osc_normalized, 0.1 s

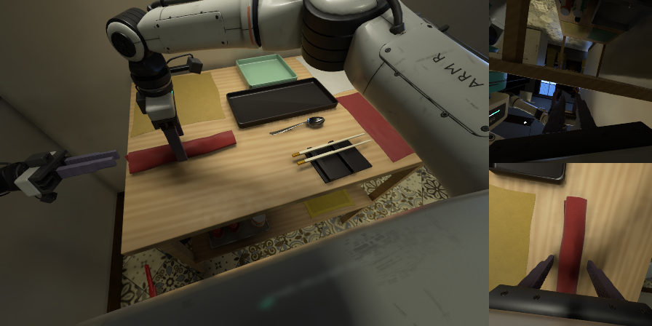R 515 45 39, -1 0 -100, -100 0 1, 83. L 525 224 31, 0 -100 -3, 94 1 -34, 25. Base. Head -17 54. Camera 140 -22 424, 56 -17 -81, -30 -96 0

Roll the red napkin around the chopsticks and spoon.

[-0.005, -0.004, -0.035, -0.005, -0.012, 0.001, -0.30, 0.000, 0.000, 0.000, 0.000, 0.000, 0.000, 0.60, 0.000, 0.000, 0.000, 0.000, 0.000]
